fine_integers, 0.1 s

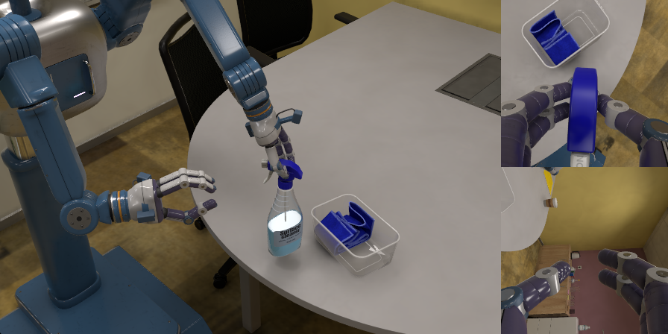R 656 16 375, 57 82 0, 0 0 100, 28, tips 0 -23 145, 12 22 147, -12 22 147. L 625 266 284, 29 20 -93, 59 -81 1, 20, tips 0 18 145, 12 -19 146, -12 -19 146. Camera 1354 -531 1109, -58 55 -61, 71 71 -3
65565,1553,37511,5886,18747,18719,2752,0,-2298,14549,1152,2163,14671,-1151,2164,14671,62523,26606,28368,-28414,-9308,-5265,2026,0,1823,14464,1151,-1905,14631,-1152,-1922,14625

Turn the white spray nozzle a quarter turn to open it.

65531,1487,37518,5888,18744,18735,2826,0,-2356,14584,1151,2197,14680,-1151,2197,14680,64104,24407,30749,-28081,-10027,-5184,572,0,-1348,12663,1151,702,13525,-1151,784,13427
